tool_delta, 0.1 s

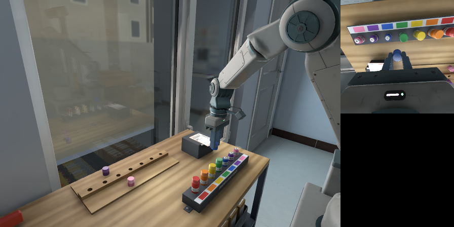R 186 356 674, -1 100 0, -67 0 -74, 25. Base. Camera 485, 1 33 94, 100 -2 0

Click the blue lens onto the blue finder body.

R534475513500500500491 B500500500
